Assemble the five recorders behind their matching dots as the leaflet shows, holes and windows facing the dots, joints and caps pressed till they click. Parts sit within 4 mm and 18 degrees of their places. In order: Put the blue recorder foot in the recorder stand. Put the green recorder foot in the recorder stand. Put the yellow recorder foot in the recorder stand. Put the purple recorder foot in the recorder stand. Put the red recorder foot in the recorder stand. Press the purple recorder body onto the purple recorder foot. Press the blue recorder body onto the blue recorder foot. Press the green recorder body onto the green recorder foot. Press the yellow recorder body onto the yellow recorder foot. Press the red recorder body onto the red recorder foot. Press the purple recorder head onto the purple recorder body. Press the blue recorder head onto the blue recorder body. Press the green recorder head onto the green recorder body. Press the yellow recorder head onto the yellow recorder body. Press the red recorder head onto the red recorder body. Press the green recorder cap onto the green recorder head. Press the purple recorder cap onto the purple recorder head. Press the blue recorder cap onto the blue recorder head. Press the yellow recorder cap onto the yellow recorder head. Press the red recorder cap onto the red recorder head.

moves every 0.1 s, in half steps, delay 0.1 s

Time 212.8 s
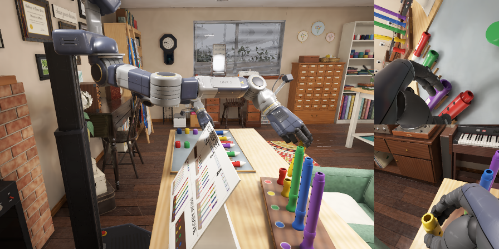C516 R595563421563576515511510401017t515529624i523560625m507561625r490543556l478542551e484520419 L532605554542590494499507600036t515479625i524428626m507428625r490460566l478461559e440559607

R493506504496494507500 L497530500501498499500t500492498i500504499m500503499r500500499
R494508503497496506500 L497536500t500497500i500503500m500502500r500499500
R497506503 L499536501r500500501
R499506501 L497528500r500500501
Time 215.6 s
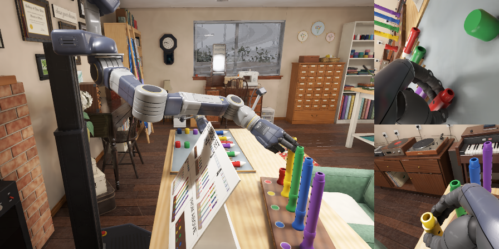C516 R587569423578562511515499401016t517529624i523560625m507561625r490543556l478542551e474529411 L531615555543590495498506600017t514469624i524438626m506437625r490460563l479461557e440562604

R497510503t502530488m498485493e504494502 L501462499r500500497l500500498
R499502501 L501448499r500500497l501499498e504482518
R499496501 L499438499l501499498e507478521
R497492503 L497438500r500499497l500499498e507480519
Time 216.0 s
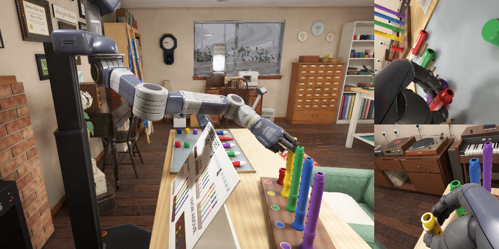C516 R587568423577562511515500401016t516529624i523560625m507561625r490543556l478542551e474528411 L532606554543590495498506600018t514470624i524438626m507437625r490460559l479460554e440560606

R496488501 L496452501e507484510
R496486501 L496468501e506488506
L496484501t504477492r500499499l500499499
hold
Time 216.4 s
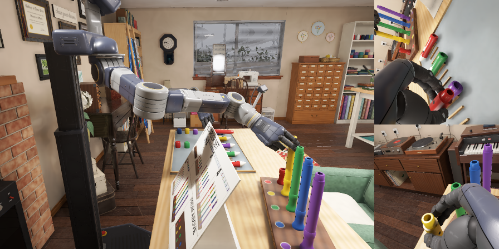C516 R587567423577563511515500401016t516529624i523560625m506561625r490543556l478542551e474527410 L532597554543590495498506600018t514470624i524438626m507437625r490459557l479459552e441556609

hold
Lr499499499l500500499
hold
R496500501t501517495i499491497m499491497 L500494494500502497500
R496506501t500502500i500499500m500499500 L503482477504504496500
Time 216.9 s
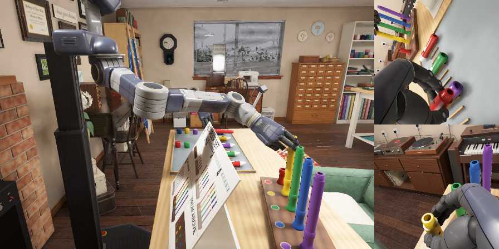C516 R587567423577563511515500401017t516529624i523560625m506561625r490543556l478542551e474527410 L532596554543590495499506600018t515470624i524438626m507437625r490458556l478458551e441556610

R496508501t500499500i500501500m500501500 L507474455509508492500
R496502501t500498500i500503500m500503500 L513478430517516483500
Rt500497499i500504499m500504499 L517486411523520478500
R496496501t500494500i500508500m500508500r500499502l500499501 L518488400525522474500e552474459
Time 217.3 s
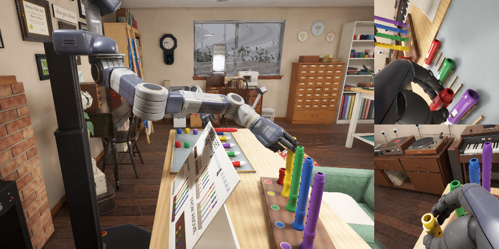C516 R587568423577563511515500401022t516526624i523563625m506564626r490543556l478542551e474528411 L535592542551586500508496600018t515470624i524438626m507437625r490458556l478458551e446553607

R489486500t500487500i500515500m500514500r500498504l500499504 L519490396525524471500t503474491i497515495m499512495r500499500e553470452
R477466497i500515500m500514500r500499503l500499503 L521492394525526471500t504471489i497517494m499513494e552472442
R465452501503498503500r500499506l501499505 L519494396523526469500t504469487i497518493m499514493e547476433
R452448510508498509500 L519496396522524468500e540478429
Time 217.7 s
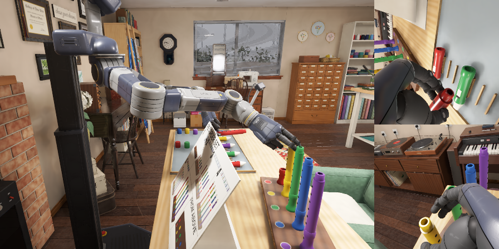C516 R584564423577563512515500401049t515514624i523579625m506579625r490541559l478540554e472526409 L541590519568573504523474594017t515469624i524438626m507437625r490457556l478458551e458547596

R453458526517496517500r500500504l500500503 L518496403519524468500e534480429
R465484545523494527500r500500502l500500502 L516496413516522471500
R479502559528492535500r500500502 L516496430513516476500
R486510566532490536500e529488519 L512500449509510486500
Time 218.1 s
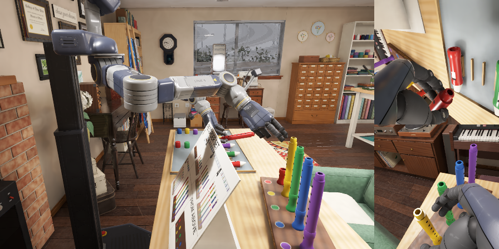C516 R575558430566572524517517403053t516513624i523581625m506581625r490541565l478540558e469520405 L546589497583556500530455584017t515469624i525438626m507437625r490457556l478458551e465543580

R487514565533490537500l501500501e533488523 L506500469
R487516562532492536500 L499496487500502497500t505471489i496516494m498513495
R486516563532492536500l500499501 Lt504477492i497513495m499510496
R486518563532490536500
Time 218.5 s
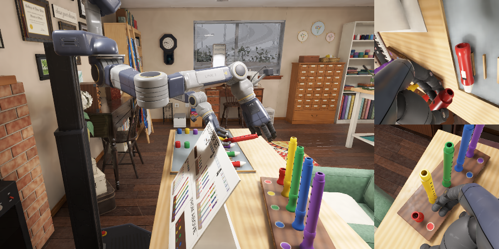C516 R572562444542578546514545412053t516512624i523581625m506581625r490541566l479540559e475519410 L547588491585552499531451582017t515470625i524438626m506437625r490457556l478458551e467541573

R490520562532490536500 L497500503
R492524561532492536500 Lt503477492
R492526558529492533500
R492524552526492530500e540504553
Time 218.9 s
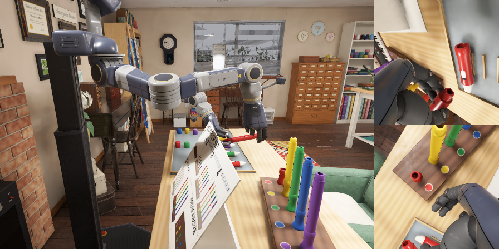C516 R570567459518572567504568426053t516512624i523581625m506581625r490541566l478539560e484521419 L547589491585552499531452582018t516470625i524438626m507437625r490457556l478458551e467541573

R493520545521494524500e533500549
R495518535514496514500
R495514524507498507500
hold
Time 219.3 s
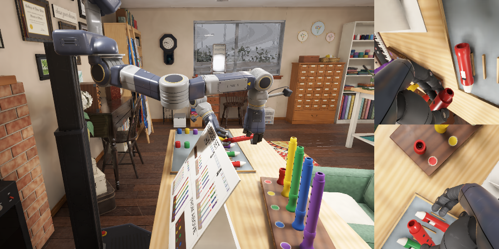C516 R569572468504563577495577437053t516512624i523581625m506581625r490541566l478539560e490523428 L547589492585552499531452582018t516470625i524438626m507437625r490457556l478458551e467541573

hold
R496498501
hold
R498502507t499505500i501495500m500495500
R501512518500498500500
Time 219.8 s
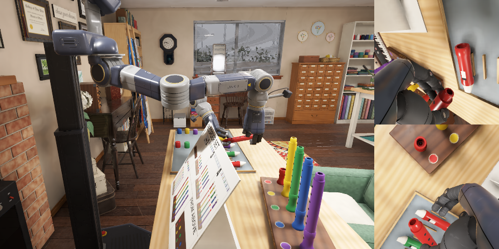C516 R568572469504563577495577437053t516512624i523581625m506581625r490541566l478539560e491523429 L547589491585552499531452582018t516470625i524438626m507437625r490457556l478458551e467541573

R502520528499498501500t500505500i500495500m500495500
R501522530t500504500i500496500m500495500
R499520528t500504500i500496500m500495500
R498516521t500504500i500496500m500495500
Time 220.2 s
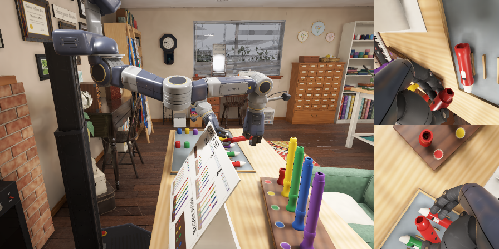C516 R569576474502564577495577437041t515518624i524575625m506574625r490541566l478539560e492525433 L547589491585552499531452582018t516470625i524438626m507437625r490457556l478458551e467541573

R497510514t500504500i500496500m500495500
R497504508t500504500i500496500m500495500
R497500506t500504500i500496500m500495500
R496498504t500504500i500496500m500495500
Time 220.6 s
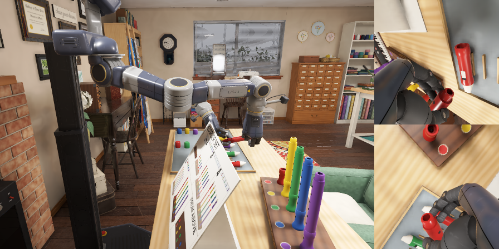C516 R570579477502564577495577436030t515523624i524570625m506568625r490541566l478539560e493526434 L547589491585552499531452582018t516470625i524438626m507437625r490457556l478458551e467541573

R496498504t500504500i500496500m500495500
Rt500505500i500496500m500495500
Rt500505500i500496500m500500499
Rt500499500i500496501
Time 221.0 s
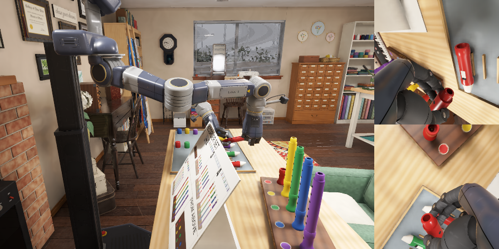C516 R570579477503564577495577436021t515527625i524564625m506563626r490541566l478539560e493526434 L547589491585552499531452582018t516470625i524438626m507437625r490457556l478458551e467541573

Ri500496500m500500499 Lt501477492
Rt500507498i499499499m500497499 Lt501487496i499508498m499505498
Rt501519495i499496498m500493498r500500498l501501498 Lt500499500i500501500m500501500
Rt502525492i498492497m499490497r500500497 L494498503t500501500i500499500m500499500
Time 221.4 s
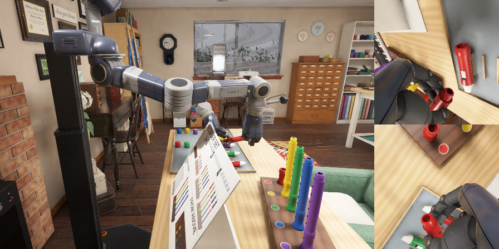C516 R570579477502564577495577436020t515527625i524561626m506563625r490541566l478539560e493526435 L547589491585552499531452582018t516470625i524437626m507437625r490457556l478458551e467541573

Ri498490497m499489496r500500497l501501497 Lt500502500i500497500m500497500
Ri498489496m499488495r500500497 L494500503t501503500i500496500m500496500
Rr500500497l500500498 L494500503t500506500i500493500m500493500r500501502l500501501
R503494497499500499500t503522492m500487495r500500497l500500498 L487500507t500510499i499489499m500490500r500503503l500501504
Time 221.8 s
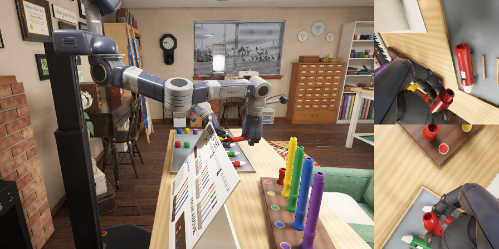C516 R570579477502564577495577436017t515531624i523562625m506564625r490541562l479540557e493526435 L547589492585552499531452582025t516474625i524434626m507434625r490457556l478458551e467542573

R513486488494500494500t503523492r500500497l500500498 L471502514r500502506l501502506
R523476478489502488500l500501498 L460506530496496504500r500500505l501500504
R529466469481504483500t502523492r500501497l500501498 L456508553490490510500t500501500i500499500r500500503l500500503
R533458462474508475500l500501498e500466489 L466508574483484517500r500500502l500500502e470524567
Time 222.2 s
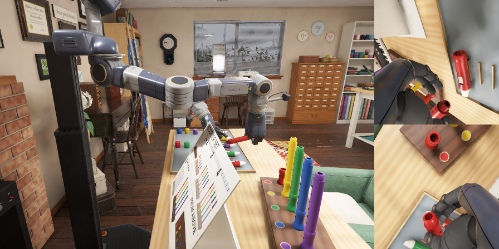C516 R573577474506567574498574433017t515530624i523562625m506563625r490541559l479540554e494524435 L542590495585553499530453583044t516483624i523424625m507424625r490459562l478460556e465544579

R533456457469508471500 L483506589477480522500r500500502
R535454453468508470500r499501499l500501498 L499504598474476525500r500500502l501500501
R535454453468508470500 L509504599474474525500r500500502l501500501
R535456453468508470500 L512508599471474525500
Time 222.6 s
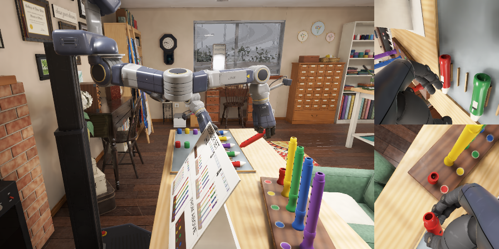C516 R582568464524579557507557418017t515530624i523562625m506563625r490542557l478541552e493517431 L538592514576565501523471593044t515483624i524424625m507424625r490459564l478460558e457550594

R536456451468508470500 L514514598470476523500r500501501l500501501
R535460453468508470500t502524491i499489496m499487494r500501499e503474500 L512522591471476519500
R535464450468508470500 L510532574474478516500
R534478451469508471500 L506538552479484512500
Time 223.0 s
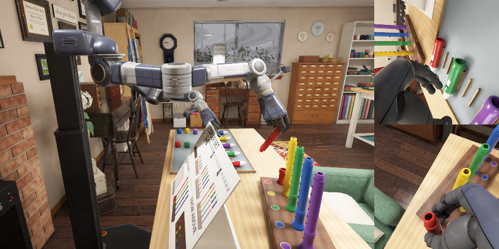C516 R592559452545582535512533406017t515530624i523562625m506563625r490543556l478542551e492512429 L541596534563578498508496600044t515483624i524424625m507424625r490460566l478461559e448556602

R531502457474508473500 L502538528487490507500
R520522472481506480500 L500530511494494503500
R509530486488504487500 L499514501
R500526497493502493500
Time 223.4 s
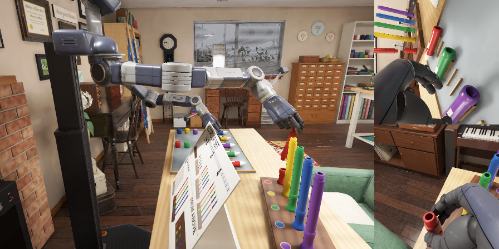C516 R599559442561577516512511401016t515530624i524562625m506563625r490543556l478542551e492513429 L542604542558582495499507600044t515483624i524424625m507424625r490460566l478461559e444560601

R496512501
hold
hold
R494502503500500508500 L497514503t500499500e506498497
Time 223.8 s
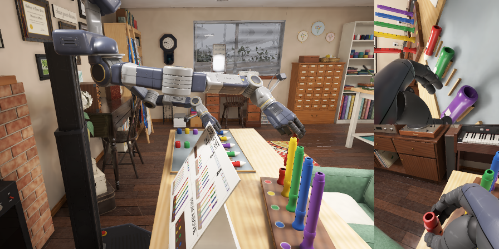C516 R600563441564576513511508401016t515530624i524562625m506563625r490543556l478542551e492515430 L542604541558581495499507600044t515483624i524424625m507424625r490460566l478461559e444560601

R493508504500500514500 L497530503501500501500t500491499i500504500m500504499r500500499l501500499e504500493
R496508504500498511500 L499538501t500497500i500503500m500503500r500499500l501500500e503506486
R497508503 L497536500t500492499i500504500m500504499e502508484
R499506501500500500500 L494528500t501483496i499508498m499509498r500500498l500499498
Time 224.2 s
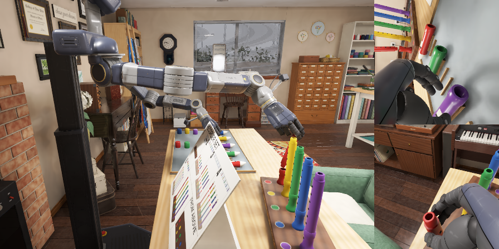C516 R599564442558580514511509401016t515530624i524562625m506563625r490543556l478542551e493515432 L542610542557582495499507600036t516478624i524427625m507427625r490460565l479461559e444561599

R497504500 L496516501t500498500i500502500m500501500r500501500l500499500
R497502500 L497506500t499508502i500497501m500497502r500500501l500500501
R499500501499500496500 Lt500512502i501496501
R489500503497500489500t501524492 Lt500507501
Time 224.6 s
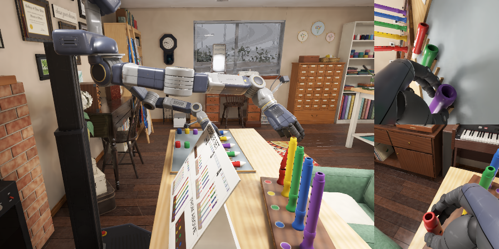C516 R599566442558580514511509401016t515530624i524562625m506563625r490543556l478542551e494516432 L542615542557582495499507600030t515474624i523429625m506429625r490460565l479460559e444562598

R474500505498500483500e488500473 Lt500502500m500499500
R463504508495500477500 L496498501t500499500
R459508509495500474500 Lt500499500i500501500
R472510508499500484500
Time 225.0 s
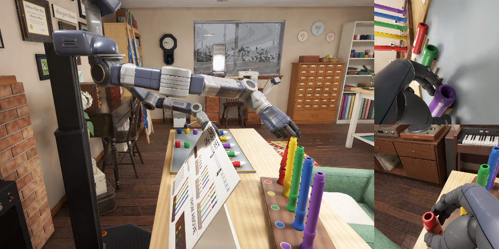C516 R596566442568573511512504401016t516530624i524562625m506562625r490543556l478542551e490516426 L542615542557582495499507600038t515480624i524427625m506427626r490460566l479461560e444562598

hold
hold
Rt499524491
hold
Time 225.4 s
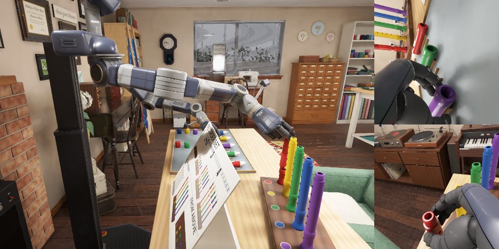C516 R593566443573567510512502401016t517530624i524561625m506562624r490543556l478542551e488517423 L542615542557582495499507600037t515479624i524427625m506427626r490460566l479461560e444562598

hold
L500498500
hold
hold
Rt498524491i498490497
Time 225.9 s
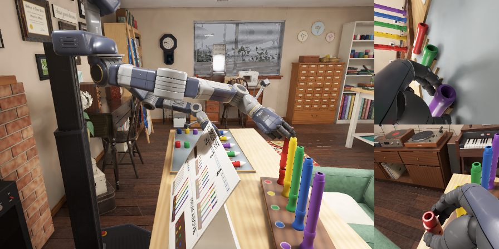C516 R593566443573567510512502401016t517530624i524561625m506562624r490543556l478542551e488517423 L542615542557582495499507600037t515479624i524427625m506427626r490460566l479461560e444562598

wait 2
R503506500501500504500
R508502500501500510500
R514498500503500514500
R517494498504500518500t497524491
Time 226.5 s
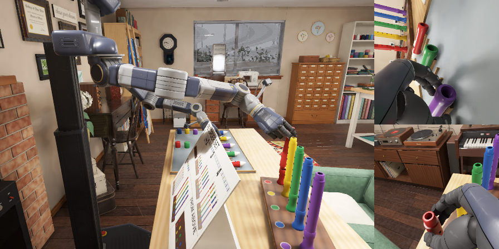C516 R594565443571570511512503401016t516530624i523562625m506562624r490543556l478542551e489517424 L542615542557582495499507600037t515479624i524427625m506427626r490460566l479461560e444562598

R517490498504500518500 L497498500
R516486499504500516500
R511486500503500511500
R506490500501500507500t501523492m500485494
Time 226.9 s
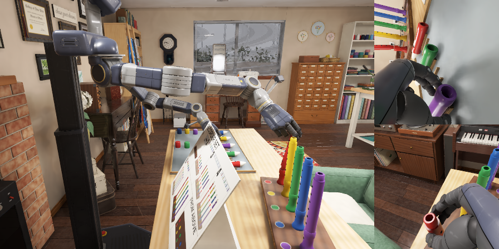C516 R598565442561578513511508401016t513531624i523561625m506563625r490543556l478542551e492515430 L542615541557582495499507600037t515479624i524427625m506427626r490460566l479461560e444562598

hold
hold
R496498501500500500500
Rt503523492m499485493
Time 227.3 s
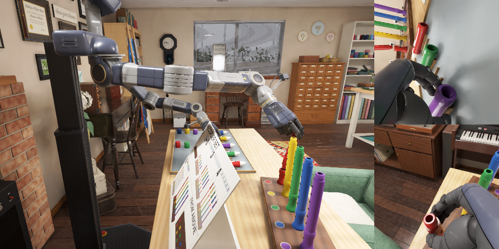C516 R599564442558580514511509401017t513530624i523561625m507564625r490543556l478542551e493514432 L542615541557582495499507600037t515479624i524427625m506427626r490460566l479461560e444562598

R499498501 Lt500495500i500504500m500505500
R501496499503500500500 Li500505500m500506500
R502498496504502502500 L499500501t500495500i500505500m500506500
R500502497t503522493i499491497m498486494 L499502501t500495500i499500500m500506500
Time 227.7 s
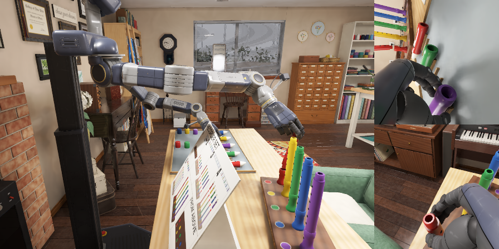C516 R599564442558580514511510401017t513530624i523561625m507563625r490543556l478542551e494514432 L542615541557582495499507600031t515476624i524430626m506431626r490460566l479461560e444562598

R499504501 L497502503t500496500m500506500
R499504501 Lt500499499i500502499m500501499
R500504500 L497500503t501491498i500508499m500504498r500500499l500500499
R500504500 L497498503t501483495i499512498m500508496r500500497l500500497
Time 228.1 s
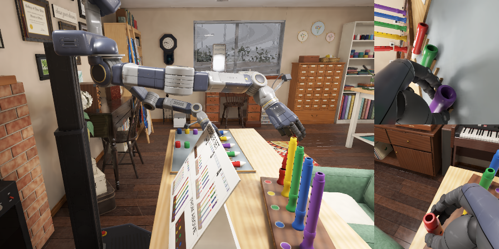C516 R600565441558580515510511401017t514530624i524561625m505563625r490543556l478542551e494515433 L542615541557582495499507600026t515473625i523430625m506434626r490460566l479461560e444562598

R497502500500500497500e499496501 L497496503t502478493i499513497m499512495l501500497
R487498504497500489500 L497492503r500500497
R473500507496500482500 L497486503i499511497m499513495r500500497l501499498
R463504508496500476500 L496470501t500487496i499507498m500510496l500500498
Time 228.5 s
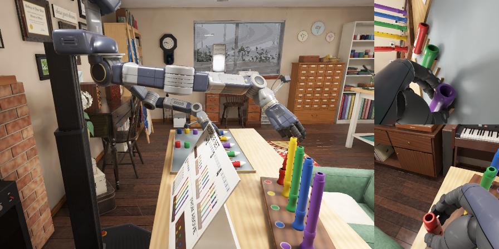C516 R600565441561578514510510401016t515530625i524561625m505562625r490543556l478542551e493515431 L542614541557582495499507600021t516470624i524434625m506434625r490460563l479461557e444562598

R459506509496500476500 L497456500r500500497l500500498
R470506506499500484500 L497448500t500486496m500509497l500500498
R489506503500500494500 L499446501t500485496r500499497l500499498
L500454500
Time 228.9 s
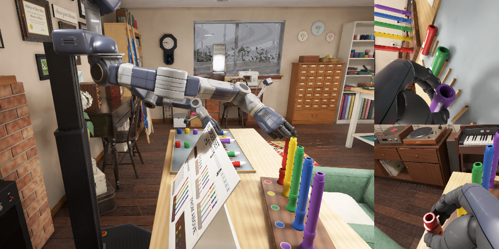C516 R593565442573568512512505401016t516530625i524561625m505562624r490543556l478542551e488516423 L542606541557582495499507600022t516472624i524434625m506435625r490460560l479460554e445560600

L500466500r500499498l500499498e508486511
L499480501e507490510
Rt499522493i498492498m500488495
Lr499499499l500499499
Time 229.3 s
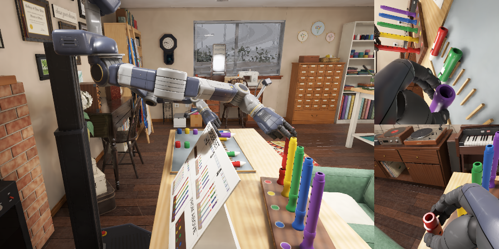C516 R593565442573567512512505401016t516530625i524561625m505562624r490543556l478542551e488517423 L542598542557582495499507600022t516472624i524434625m506435625r490459557l478459552e446557603

hold
hold
hold
R503502500500500506500
R508500500501500510500e515490519
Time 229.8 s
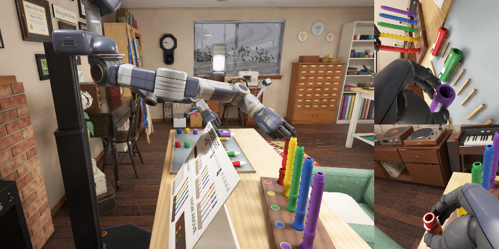C516 R593565442573568512512505401016t516530625i523561625m506562624r490543556l478542551e488517423 L542598541557582495499507600022t516472624i524434625m506435625r490458556l478458551e446557603

R516496499503500514500
R518492499504500518500
R518488496504500518500
R517486498504500516500
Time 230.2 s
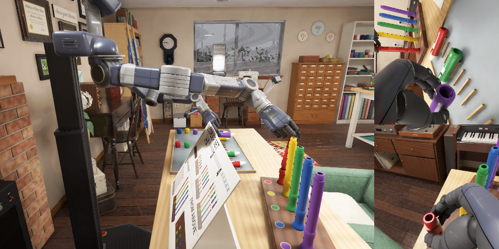C516 R597565442564575513511508401016t515530625i523561625m506562624r490543556l478542551e491515427 L542598541557582495499507600022t516472624i524434625m506435625r490458556l478458551e446558603

R510486499503500511500
R504490502501500507500
R500494500
hold
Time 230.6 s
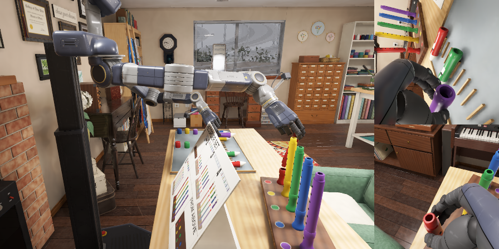C516 R600563441558580515510511401016t515530625i523561625m506562624r490543556l478542551e494513432 L542598541557582495499507600022t516472624i524434625m506435625r490458556l478458551e446558603

R497496500500500500500
hold
R497498503
hold
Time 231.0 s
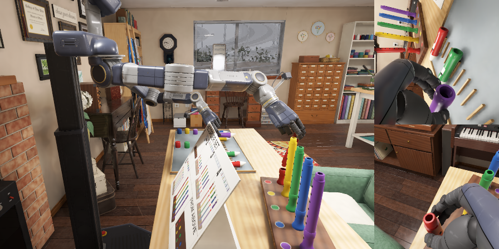C516 R600563441558580515510511401016t515530625i523561625m506562624r490543556l478542551e494513432 L542598541557582495499507600022t516472624i524434625m506435625r490458556l478458551e446558603

R494502503499500501500
R493504504497498503500
R493506504
R494506503
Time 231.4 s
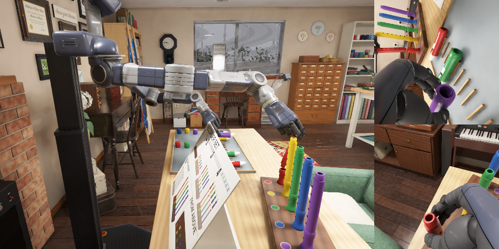C516 R599564442557581515511510401016t515530625i523561625m506562624r490543556l478542551e494514433 L542598541557582495499507600022t516472624i524434625m506435625r490458556l478458551e446558603

R497504500 Lt499485496i499506499r500499499
R500504500
hold
R497500503499500496500
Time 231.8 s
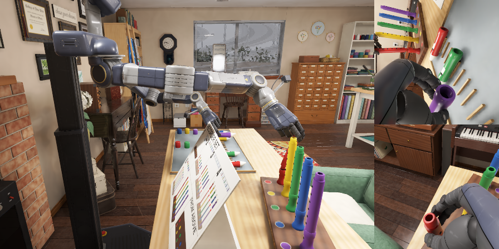C516 R600566441557581515511510401016t515530625i523561625m506562624r490543556l478542551e494515433 L542598541557582495499507600022t515472624i524434625m506435626r490457556l478458551e446558603

R487500504497500489500
R474502505496502482500
R465502506496500476500e480502464
R460504508496500476500e478502466
